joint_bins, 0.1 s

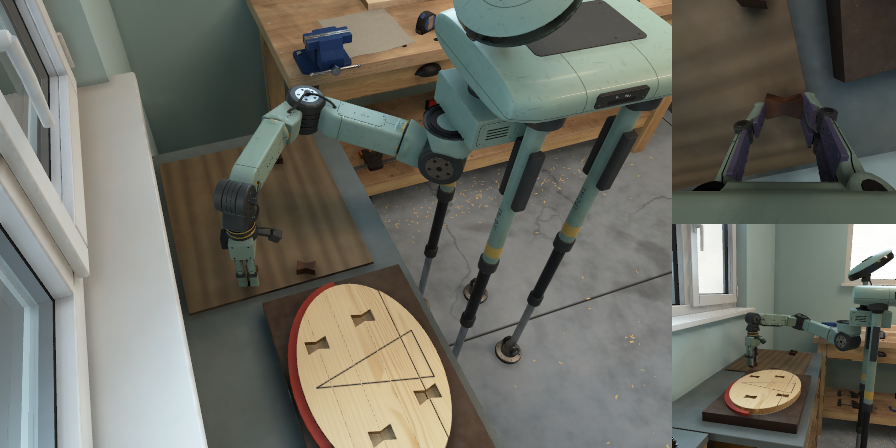R joints 37 100 -83 95 -80 96 -107, 746 101 60, 0 0 -100, 26 97 0, 45. Torso joints 563. Base. Camera 777 874 1097, -20 -62 -76, -96 29 1

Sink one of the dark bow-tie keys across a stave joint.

125 134 132 125 134 132 137 74 128 128 128 128
